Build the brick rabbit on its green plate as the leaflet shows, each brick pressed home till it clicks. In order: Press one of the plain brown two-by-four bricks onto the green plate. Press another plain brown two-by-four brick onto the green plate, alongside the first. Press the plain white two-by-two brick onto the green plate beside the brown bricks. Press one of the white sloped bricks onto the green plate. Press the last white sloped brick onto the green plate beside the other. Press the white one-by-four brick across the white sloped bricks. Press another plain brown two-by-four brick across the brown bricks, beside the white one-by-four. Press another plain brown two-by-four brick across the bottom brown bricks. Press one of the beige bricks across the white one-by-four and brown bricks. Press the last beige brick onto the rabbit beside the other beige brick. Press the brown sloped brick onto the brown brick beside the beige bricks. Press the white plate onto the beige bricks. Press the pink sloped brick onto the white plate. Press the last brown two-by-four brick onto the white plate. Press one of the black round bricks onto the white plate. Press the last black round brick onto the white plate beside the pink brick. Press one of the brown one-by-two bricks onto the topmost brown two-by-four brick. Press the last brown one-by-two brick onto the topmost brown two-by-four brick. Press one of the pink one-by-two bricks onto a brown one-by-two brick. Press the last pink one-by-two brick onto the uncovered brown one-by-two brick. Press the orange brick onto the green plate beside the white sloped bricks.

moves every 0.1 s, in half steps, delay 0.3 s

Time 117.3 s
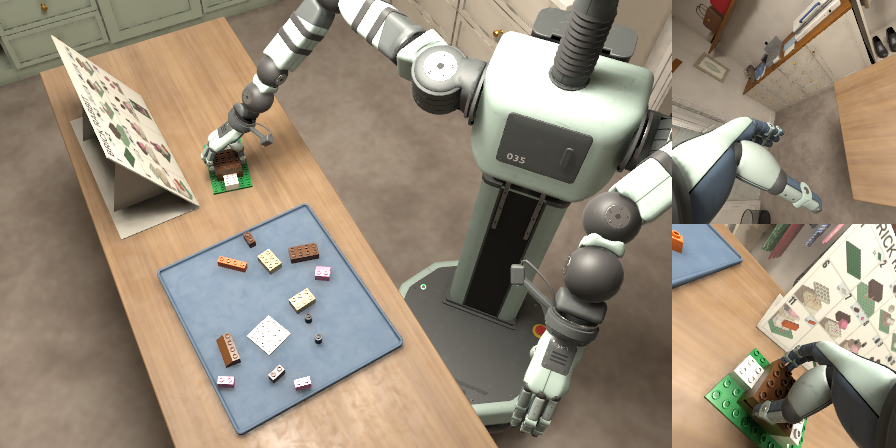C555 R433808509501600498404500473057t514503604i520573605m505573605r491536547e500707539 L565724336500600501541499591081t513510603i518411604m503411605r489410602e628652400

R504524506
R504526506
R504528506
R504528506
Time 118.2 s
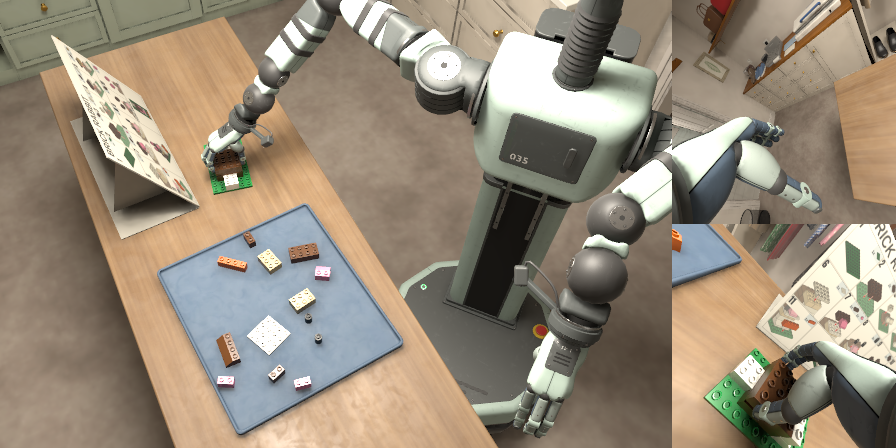C555 R432809509500600497404499473057t514503604i520573605m505572605r491536547e499708538 L566724336500600501541499591081t513510603i518411604m503411605r489410602e628652400

R504516506
R504512504
R504506504
R504504504
R504504504
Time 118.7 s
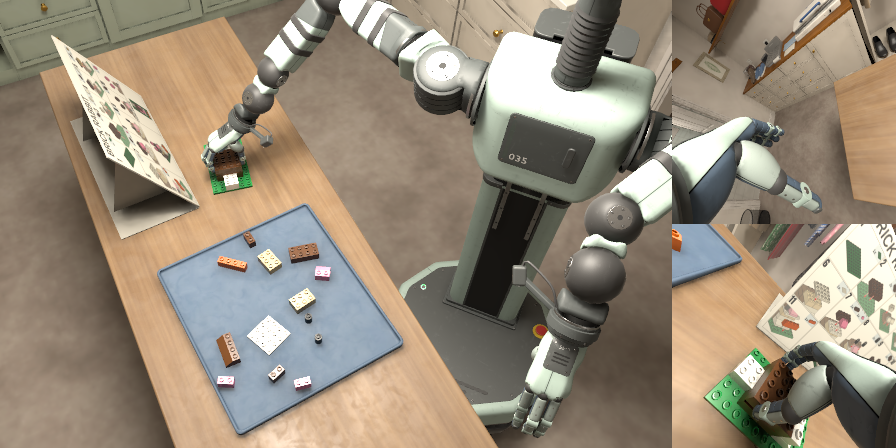C555 R432808509500600498404500473057t514503604i520573605m505572605r491536547e499708538 L565724336500600501541499591081t513510603i518411604m503411605r489410602e628652400

R504502504500498500500
R506502506500496500500
hold
R504502504
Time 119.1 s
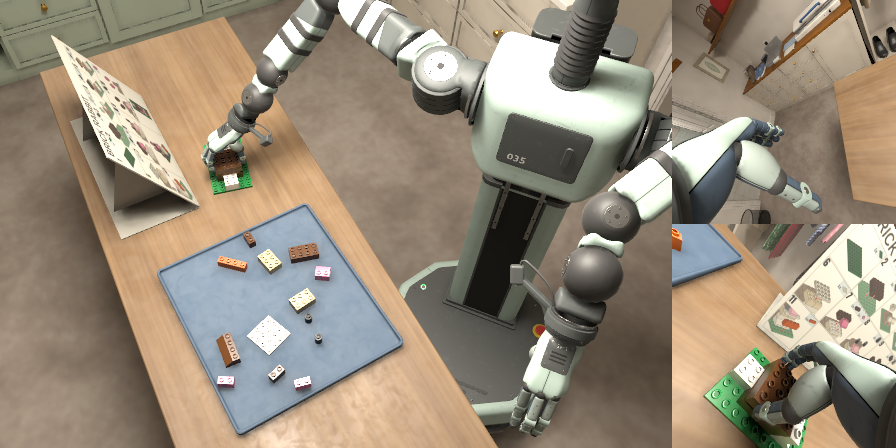C555 R432808510501600498404501473057t514503604i520573605m506573605r491536547e500708539 L564724336500600501541499591081t513510603i518411604m503411605r489410602e628652401

hold
R504508502
R504512504
R504516504
R504520506
R504524506
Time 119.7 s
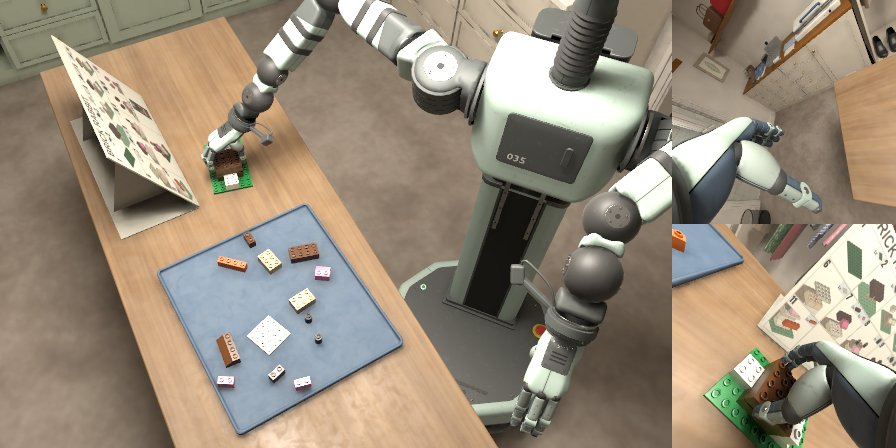C555 R433809510501600498404500471057t514503604i520573605m505573605r491536547e500708539 L565724336500600501541499591081t513510603i518411604m503411605r489410602e628652400

R504528506
hold
R504524506502502496500
hold
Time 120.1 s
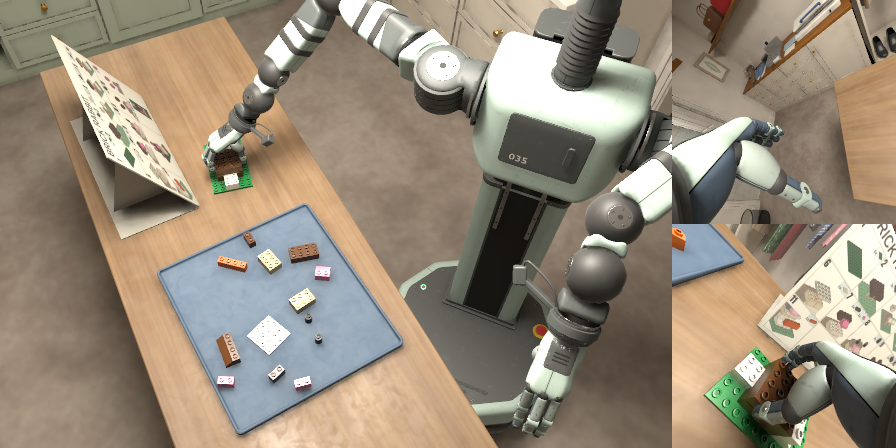C555 R433809510500600497404499471057t514503604i520573605m505573605r491536547e499708538 L565724336500600501541499591081t513510603i518411604m503411605r489410602e628652400

R504524508502500496500
hold
hold
R504512504t501526498i499488500m500488498
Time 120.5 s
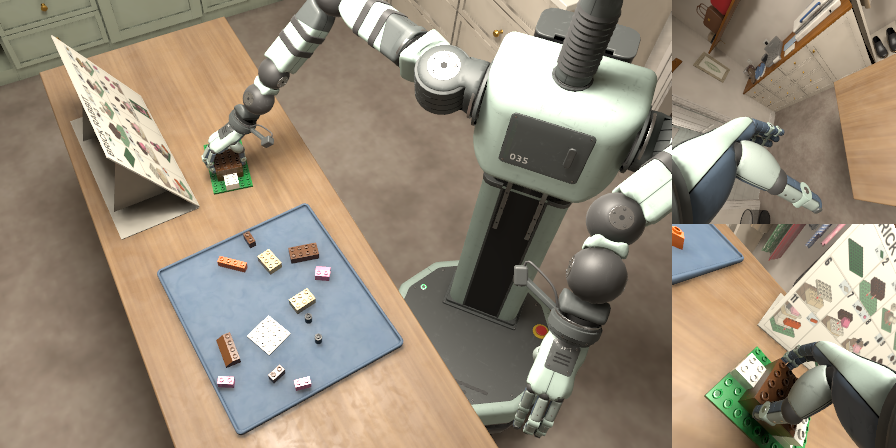C555 R433810510500600497404499472057t514502604i520572605m506572605r491536547e499709538 L565724336500600501541499591081t513510603i518411604m503411605r489410602e628652400

R504502500t500506500i500497500m500497500
R504502500t500499500i500501500m500500501
R504502500m500501500
Rt500499500i500501500
R504496500i500501500m500501500
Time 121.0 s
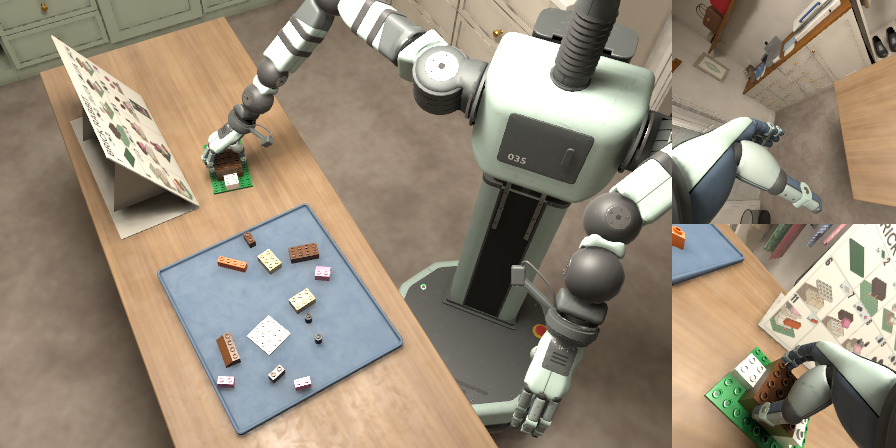C555 R433809510501600498404501472059t514501604i520573605m506573605r491536547e499708538 L564724336500600501541499591081t513510603i518411604m503411605r489410602e628653400

R504486500t500497500i500504500m500503500
R502474500t500495500i500507500m500507500r500499503
R502468500t499494500i500508500m500509500r500498505
R502470502t499497500r500498506
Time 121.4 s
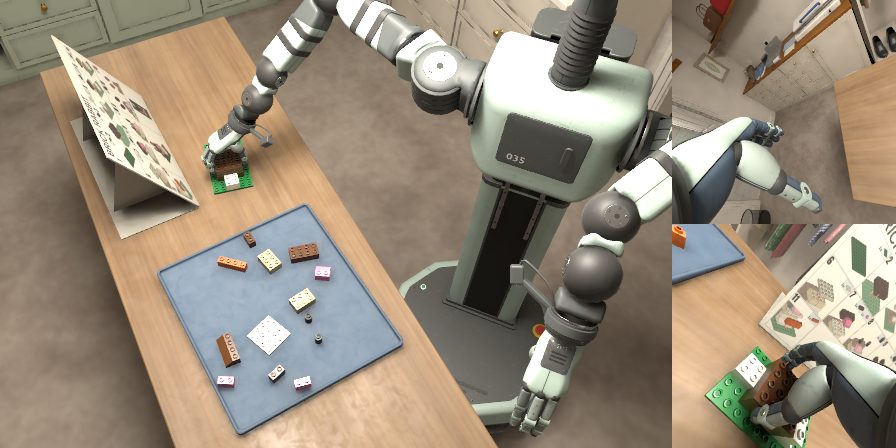C555 R433809510502600498404501472063t514499604i520575605m506575605r491536547e499708538 L564724336500600501541499591081t513510603i518411604m503411605r489410602e628652400

R504482502r500499505
Rt500501500r500500504
R502498500
hold
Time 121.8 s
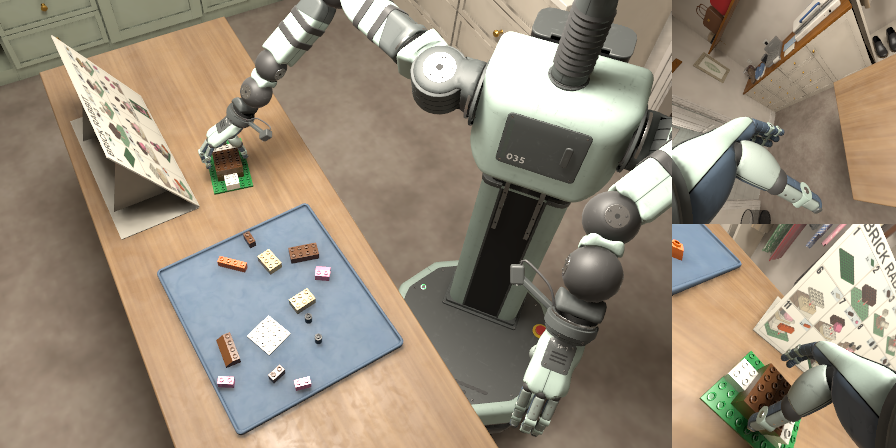C555 R433804510502600498404501472077t513494604i520583605m506583605r492534552e501705539 L564724336500600501541499591081t513510603i518411604m503411605r489410602e629652400

R502496500t500503500i500497500m500498500r500500501
R504488496m499500500
R510478486t500511501i500495501m499495500r500500499
R526478458500496500500t499502500i500499500m500499500r500500501
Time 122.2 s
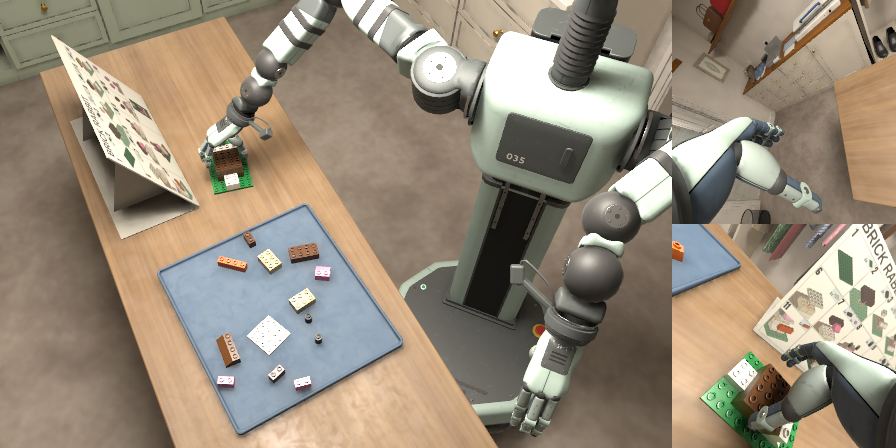C555 R433804510502600498404501472076t513495604i520584605m506584605r492534555e501704540 L564724336500600501541499591081t513510603i518411604m503411605r489410602e628652400

R541482430500492502500t500504500i500498500m500499500r500500501
R553490405500490502500t500498500i500500499m500499500r500500501
R559494391500488500500m500498500
R563498383500486500500i500501500
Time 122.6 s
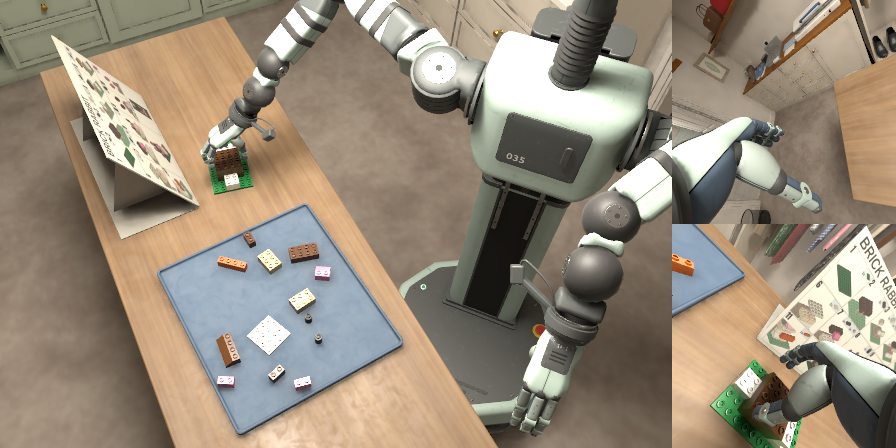C555 R436800504502600498405501470066t513501605i520579606m505581605r492534555e503702540 L564724337500600501541499591081t513510603i518411604m503411605r489410602e629652400

R563498383500484500500t500499500
R563500383500486502500
R565500385502486500500
R565500383500486500500
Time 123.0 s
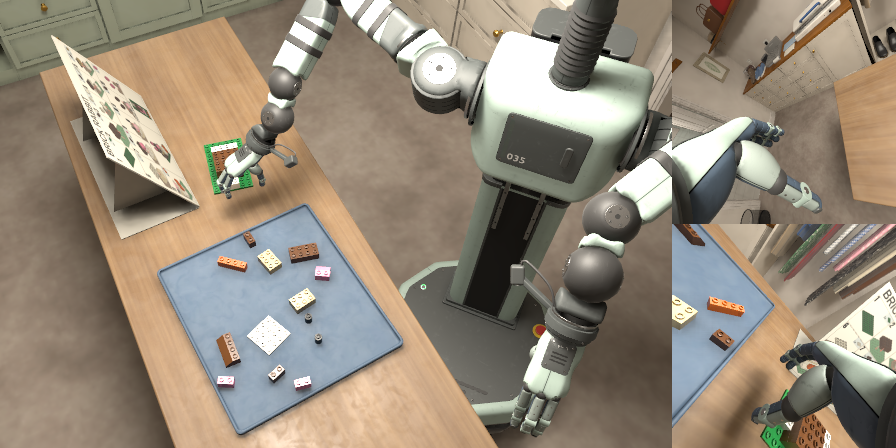C555 R448799481501600498408501461067t513500605i520580605m505580605r492534556e500702538 L564724336500600501541499591081t513510603i518411604m503411605r489410602e628652400

R563500383500486500500
R563502383500486502500
R563504385500486502500
R561506389500486500500
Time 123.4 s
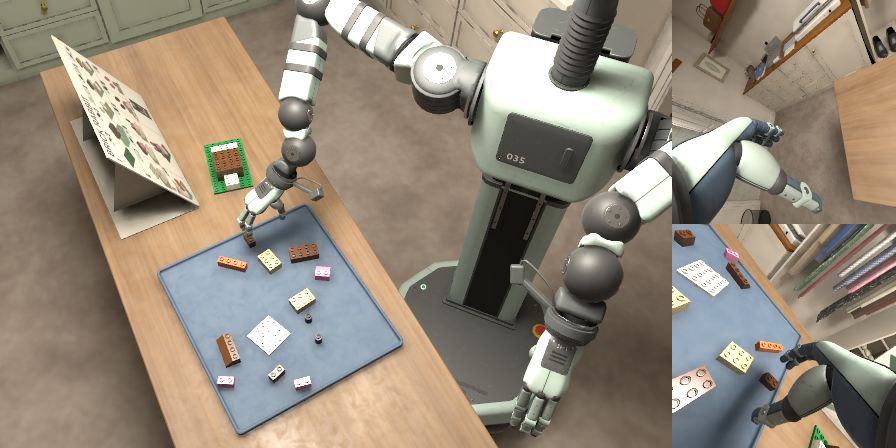C555 R462799457501600499412500452067t513500605i520580605m505579605r492534556e490708529 L564724336500600501541499591081t513510603i518411604m503411605r489410602e628652401

R557510397500486500500
R547514413500490502500
R539518434502492502500
R526520462
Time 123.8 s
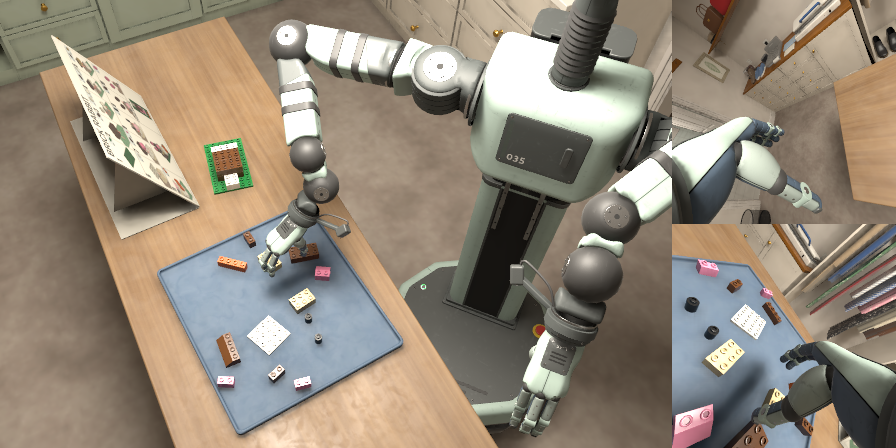C555 R474801433501600499417500444067t513500605i520580605m505579605r492534556e478717510 L564724336501600501541499591081t513510603i518411604m503411605r489410602e629652401

R512522486
R504514498
R502504502
hold
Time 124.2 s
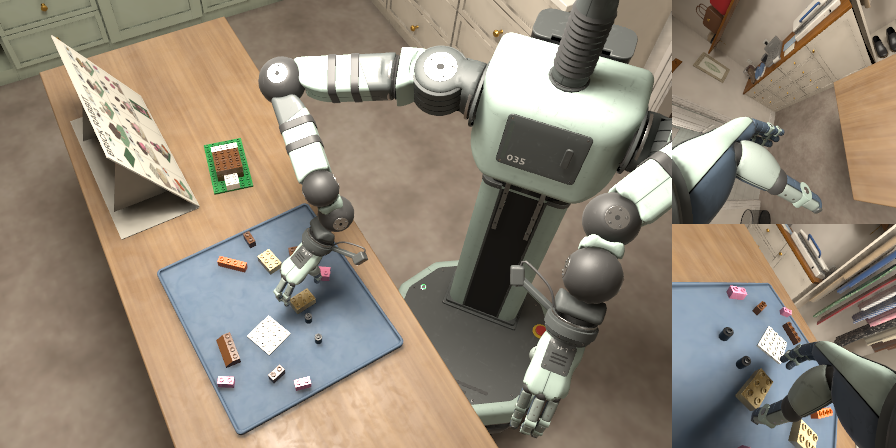C555 R481805421500600500420500440067t513500605i520580605m505579605r492534556e474723491 L564724336500600501541499591081t513510603i518411604m503411605r489410602e629652401

hold
hold
hold
hold
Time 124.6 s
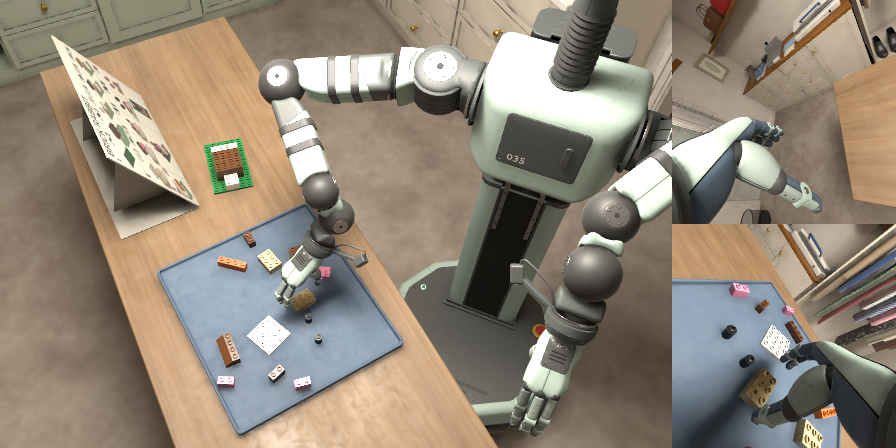C555 R481806421500600500420500440067t513500605i520580605m505579605r492534556e474724490 L564724337500600501541499591081t513510603i518411604m503411605r489410602e629652401

R502506502t500501500i500498500m500498500
R502514502t500504500i500495500m500495500
R504524500500500498500i500495500
R504530500t500504500i500495500m500495500
R502526500498502500500t500504500i500495500m500495500
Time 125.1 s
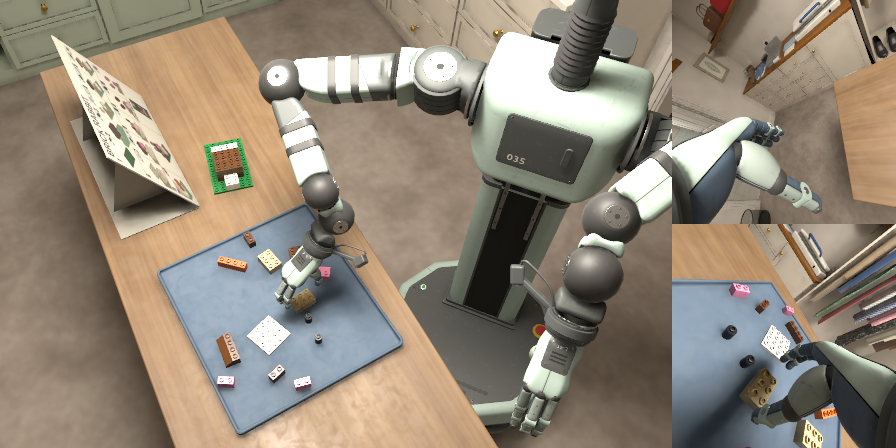C555 R481807421500600500420500440067t513500605i520579605m505579605r492534556e474724490 L564724336500600501541499591081t513510603i518411604m503411605r489410602e629652401

R502518502t500504500i500495500m500495500
Rt500504500i500495500m500495500
Rt500504500i500495500m500495500
Rt500504500i500495500m500495500
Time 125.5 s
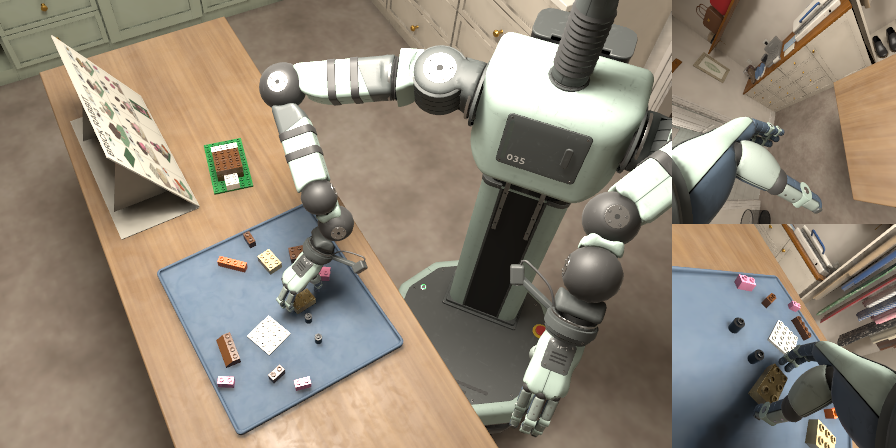C555 R481812421501600500420500440056t513504605i520573605m505573605r492534556e474726489 L564724336500600501541499591081t513510603i518411604m503411605r489410602e629652401

Rt500504500i500495500m500495500
Rt500499500i500495500m500495500
Rt500506500i500498500m500497500r500500499
R502496502t501519497i499493499m500493498r500500498
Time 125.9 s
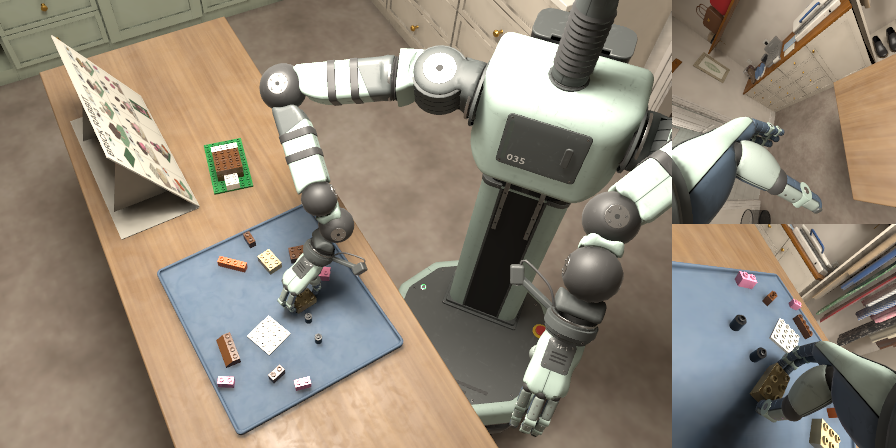C555 R481813421500600500420500441046t513508605i520567605m505567605r492534556e474726489 L564724336500600501541499591081t513510603i518411604m503411605r489410602e629652401

R502484502t502532493i499489498m500489496r500500497
R500470506500504500500t502533492i499486497m500486495
R486460530500518500500t502533491i499482496m499483494r500500498
R471460560500534500500r500500498
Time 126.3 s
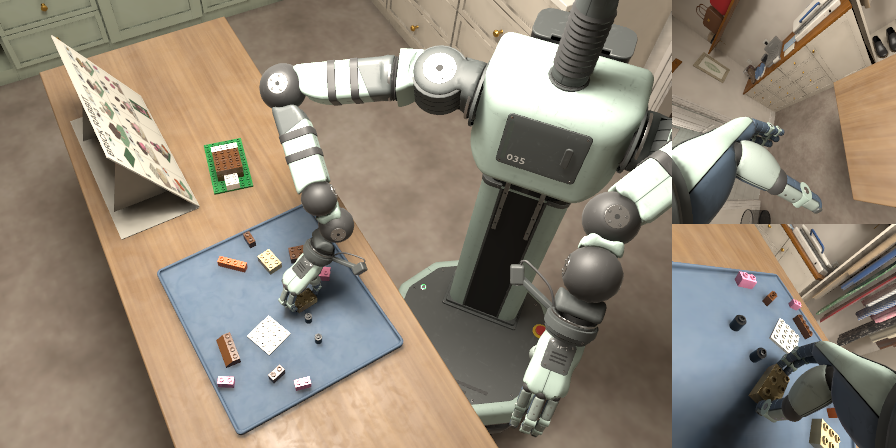C555 R481813421500600500420500441044t513509605i520565605m505565606r492534555e474726489 L564724336500600501541499591081t513510603i518411604m503411605r489410602e629652401

R455464590500550500500t503532491m499483495r500500498
R447472609500560500500r500500498
R441478617500566502500
R439482617502568502500r500500498
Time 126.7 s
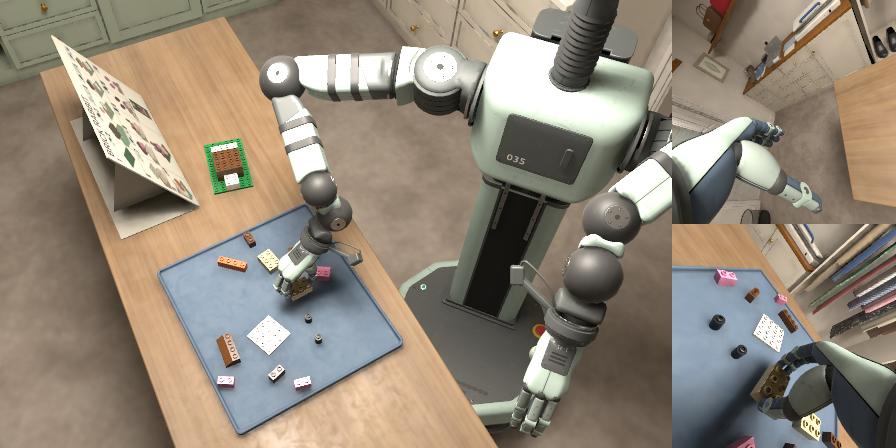C555 R478807427501600499413500451041t512511605i521565605m505565605r492534552e474723493 L564724336500600501541499591081t513510603i518411604m503411605r489410602e629652401

R441486617502568500500
R441486617502568500500
R441486619500568502500i498483496r500501498
R441486619500568502500e518480540
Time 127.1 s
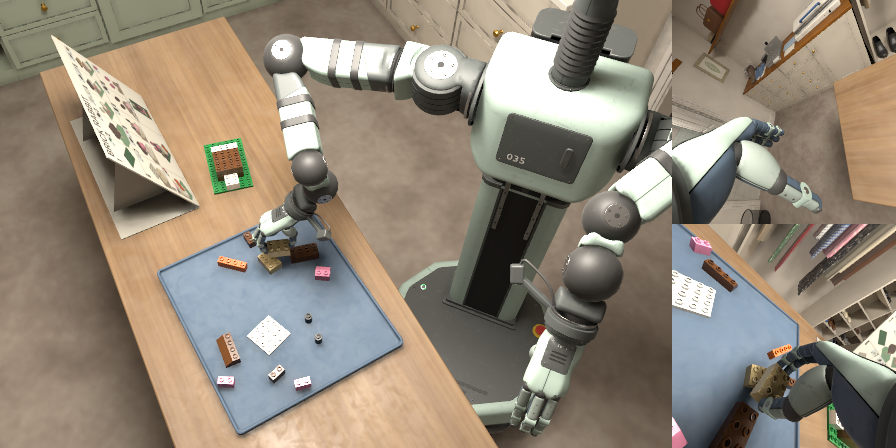C555 R465802450500600499400500494041t513511604i521565605m505565605r492534550e476719503 L564724337500600501541499591081t513510603i518411604m503411605r489410602e629652401

R441488617502566502500e516480532
R441488617502566500500e514482526
R441488615500566500500r500501499e512488522
R441488617500566502500
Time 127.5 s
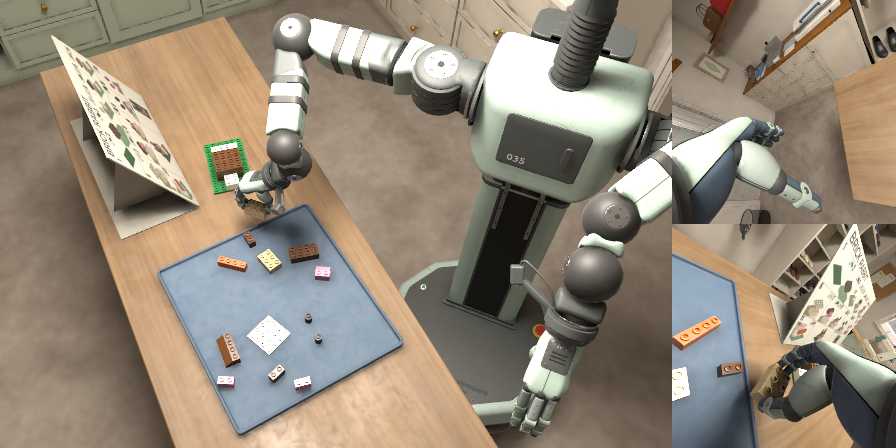C555 R452799474500600499409500542041t513511604i520565605m505565605r492535548e480715514 L564724336500600501541499591081t513510603i518411604m503411605r489410602e629652401

R445492613500564502500
R449496607500560502500
R457502588502548500500
R467508568502536500500
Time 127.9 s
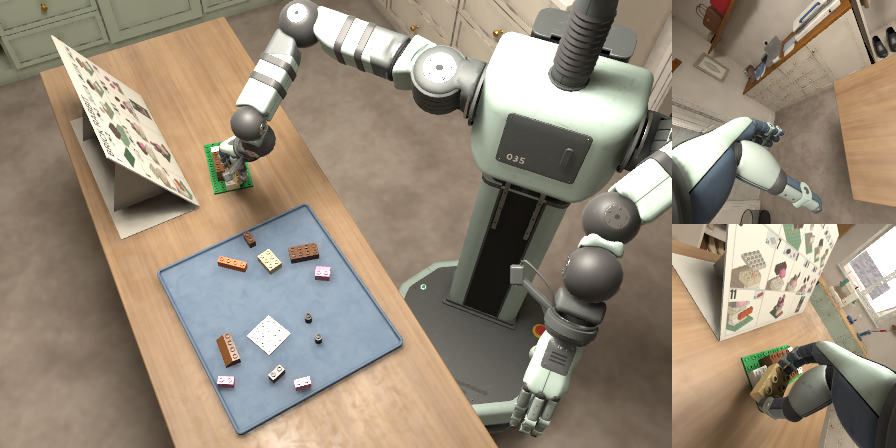C555 R439798498500600499439501579041t513511604i520565605m505565605r492536547e483712519 L564724336500600501541499591081t513510603i518411604m503411605r489410602e629652401

R480514542502520502500
R490516522500508502500
R498512508500502502500
hold
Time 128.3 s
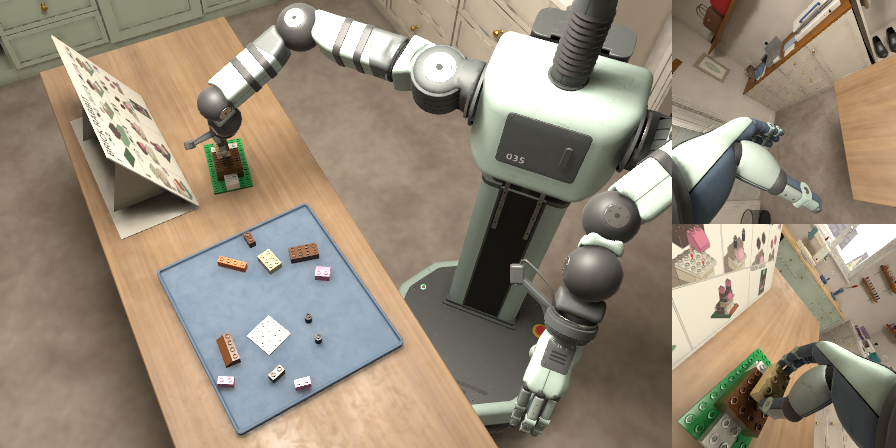C555 R429798517500600499471501596041t513511604i520565605m505565605r492536547e481713517 L564724337500600501541499591081t513510603i518411604m503411605r489410602e629652401

R504498500
hold
hold
hold
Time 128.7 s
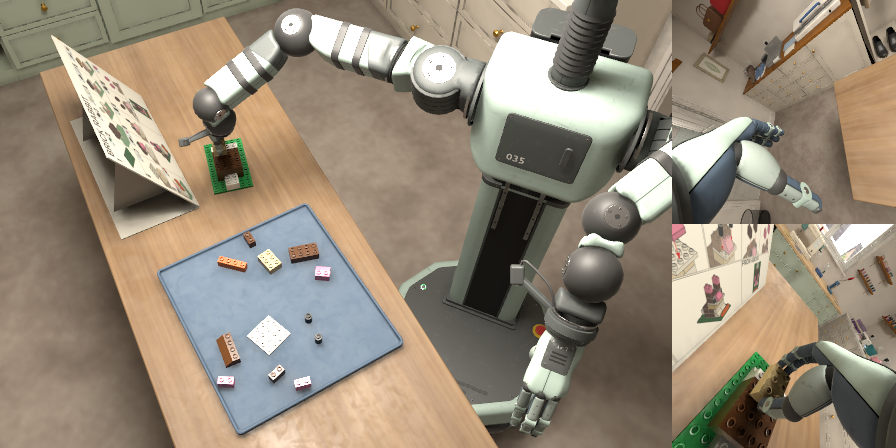C555 R428801520499600500475500597041t513511604i520565605m505565605r492536547e480714515 L564724336500600501541499591081t513510603i518411604m503411605r489410602e629652400

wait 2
R502500500
R500504498498500500500
R498508496498498500500
R498508496498498500500
R500506498498498500500
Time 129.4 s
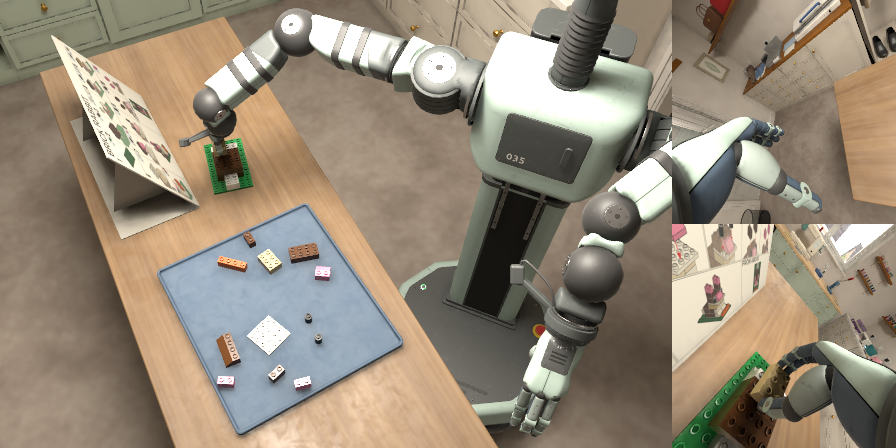C555 R428801519499600500475500597041t513511604i520565605m505565605r492536547e480714515 L564724336500600501541499591081t513510603i518411604m503411605r489410602e629652401

R502504500
R502504502
R500508500
R498510500t504533491
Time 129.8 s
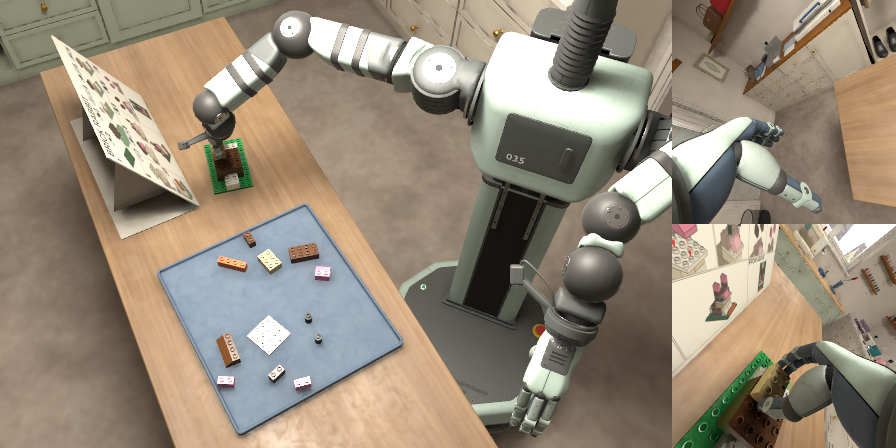C555 R427803518499600498474502597041t513511604i520565605m505565605r492536547e480715514 L564724336501600501541499591081t513510603i518411604m503411605r489410602e629652401

R498512498
R496516498
R496520498
R496518498
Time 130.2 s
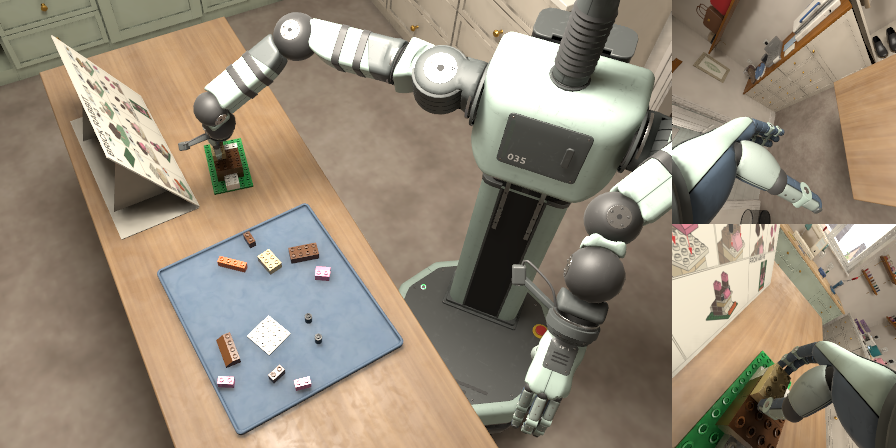C555 R427804518499600498474501597041t512510604i520564605m505565605r492536547e480716513 L565724336500600501541499591081t513510603i518411604m503411605r489410602e629652401

Rt503533491
hold
hold
R500508498t502523496i499490498m500490497
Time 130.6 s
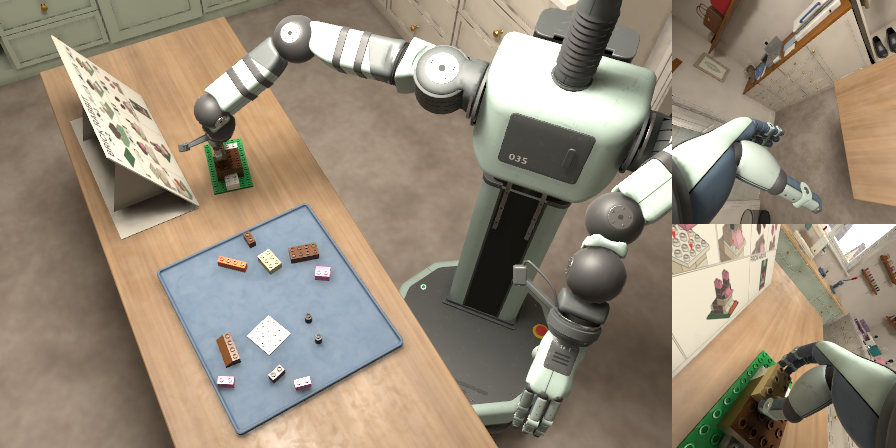C555 R427805519499600499474501597041t512510604i520564605m505564605r492536547e479716512 L565724336500600501541499591081t513510603i518411604m503411605r489410602e628652401

R504500498t501506500i500498500m500497500
R504500498t500499500i500501500m500501500
hold
Rt500499500i500501500m500501500
R504496498
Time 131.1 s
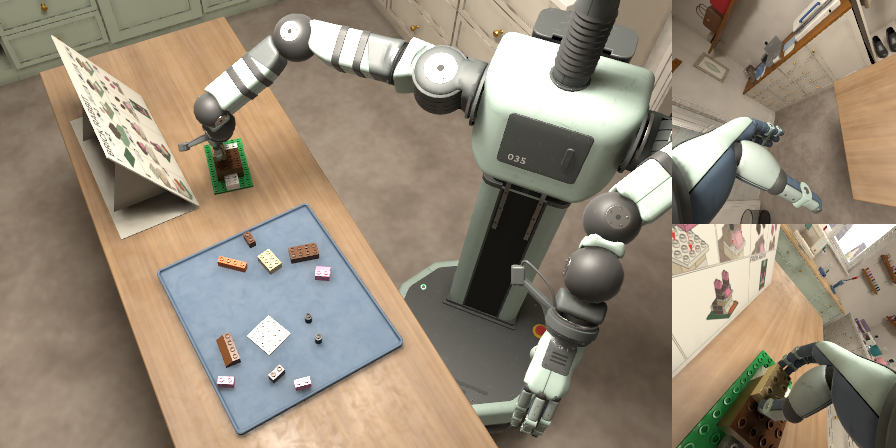C555 R427805519499600498474502597043t512509604i520565605m505565605r492536547e479716513 L564724336501600501541499591081t513510603i518411604m503411605r489410602e628652400

R504482498t500497500i500503500m500503500
R504468498500494500500t501494500i500508500m500508500r500499503
R508460490498476500500t501493500i500510500m500510500r500499504
R516460478498456500500t501493500i500511500m501511500r500500505
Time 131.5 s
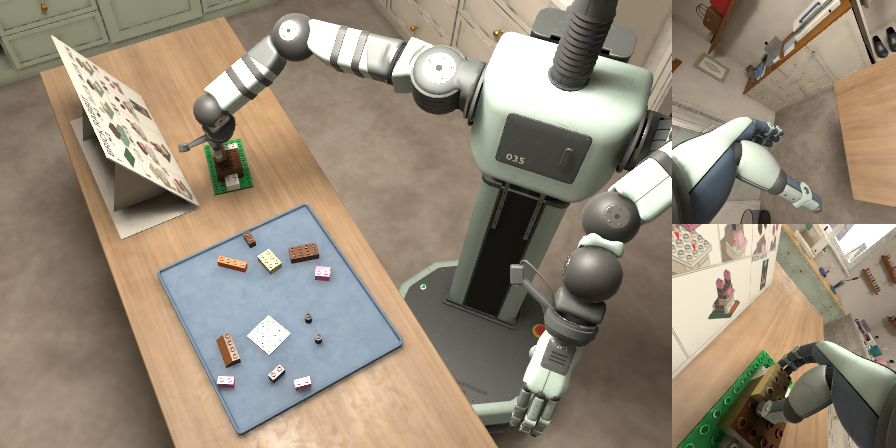C555 R427805518500600498474502596047t511507604i520566605m505567605r492536547e480716513 L564724336500600501541499591081t513510603i518411604m503411605r489410602e629652401

R522468464500440500500i500506500m501506500r500499505
R526480454500430500500t500498500r500499504e535472548
R527490448498428500500m500501500r500499503e534468542
R527494446498428500500r500500502
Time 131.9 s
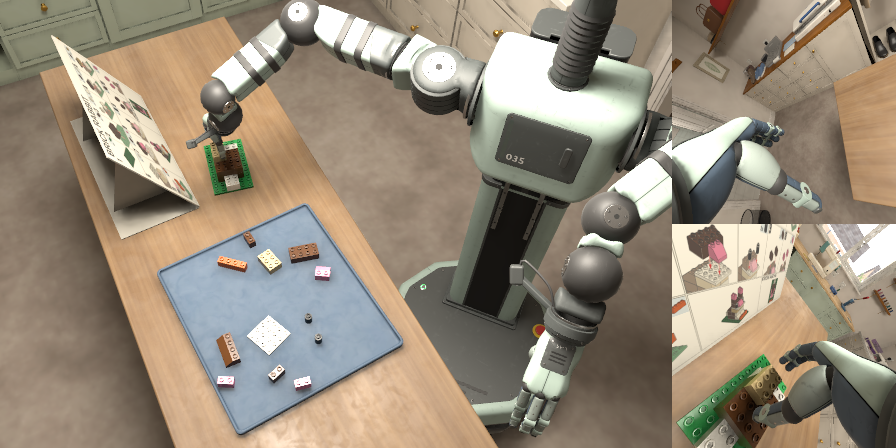C555 R428797515500600498453502588065t512500604i520578605m505578605r492535551e483712520 L564724336501600501541499591081t513510603i518411604m503411605r489410602e629652401

R527498446498426500500
R529500448498426500500r500500501
R529500450498428500500
R529500448500428500500
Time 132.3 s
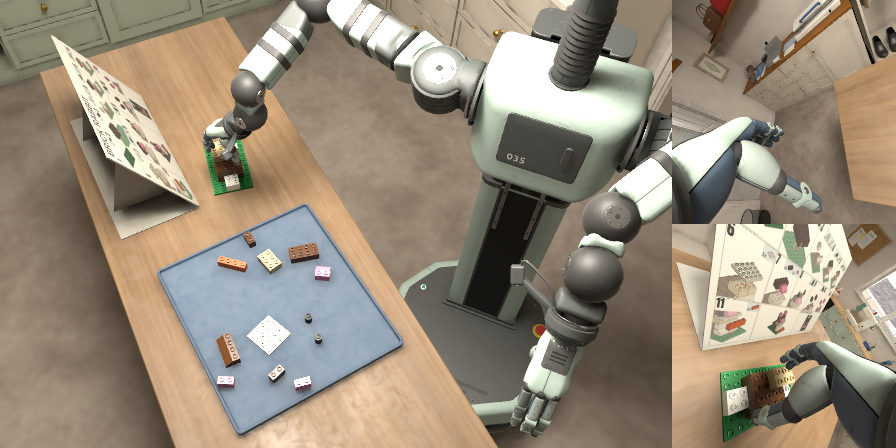C555 R434795504501600498415502553068t512499604i520579605m505579605r492534555e491706530 L564724336500600501541499591081t513510603i518411604m503411605r489410602e629652400

R527502446500426500500
R525502446498426500500
R527504448498426500500
R527504448498426500500
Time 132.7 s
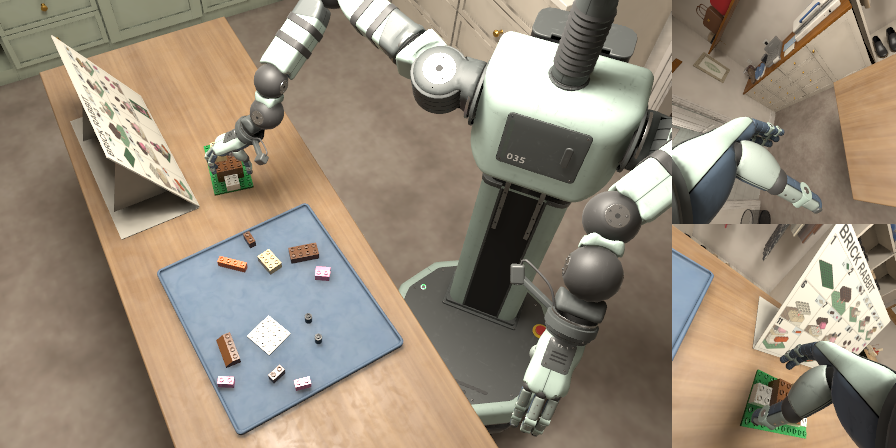C555 R439795493502600498400502503068t512499604i520579605m505579605r492534555e498702536 L564724337500600501541499591081t513510603i518411604m503411605r489410602e629652400

R527504448498426500500
R525504448500426502500
R527504448500426502500
R527504448500426500500
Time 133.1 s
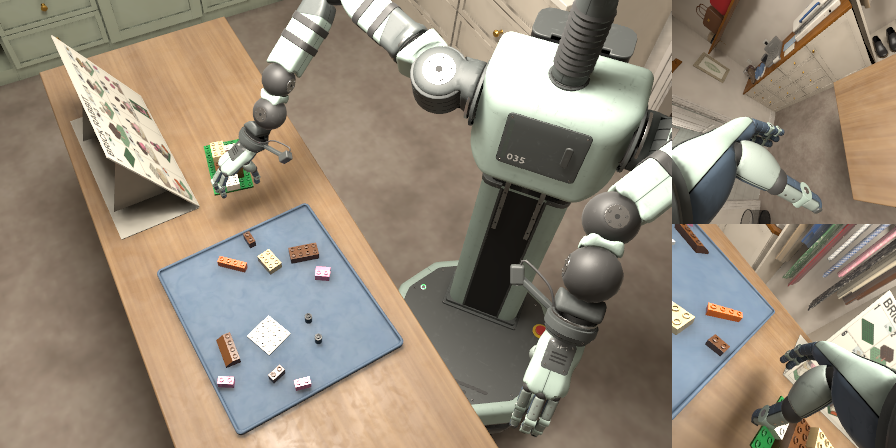C555 R445796482503600498412502452068t512499604i520579605m505579605r492534556e500701538 L564724336500600501541499591081t513510603i518411604m503411605r489410602e628652400

R527506448498426500500
R527506448498428500500
R527506448500428502500
R527508448500426502500
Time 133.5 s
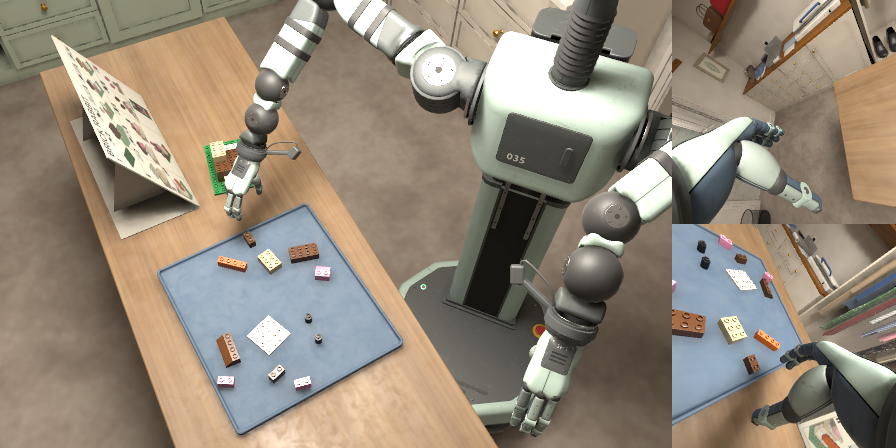C555 R450798470502600500449501414068t512499604i520579605m505579605r492534556e496702534 L564724336500600501541499591081t513510603i518411604m503411605r489410602e628652400

R527508450500426500500
R525508450500428500500
R525510450500430502500
R525512452500432502500
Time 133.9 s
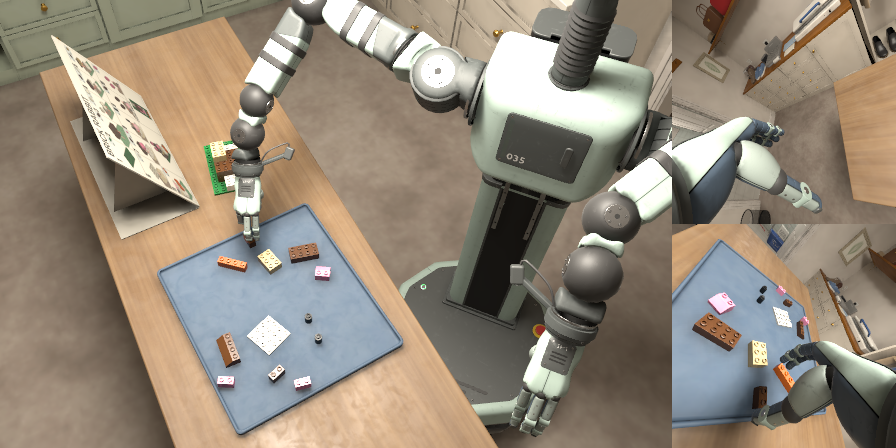C555 R456800459501600500500500400068t512499604i520579605m505579605r492534556e489705527 L564724336500600501541499591081t513510603i518411604m503411605r489410602e629652400

R522514460500442502500
R520516466500454500500
R514520478500472500500
R510520488500486500500
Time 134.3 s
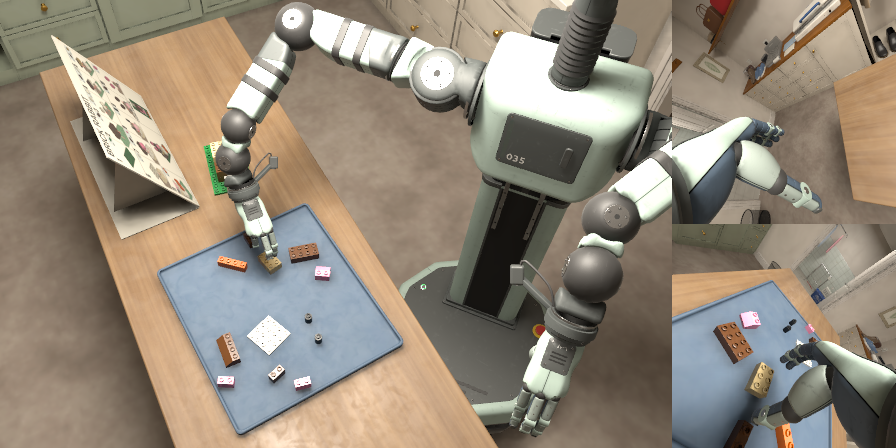C555 R461802449500600500548500412068t512499604i520579605m505579605r492534556e481711516 L564724336500600501541499591081t513510603i518411604m503411605r489410602e629652401

R504512498
hold
R502500502
hold
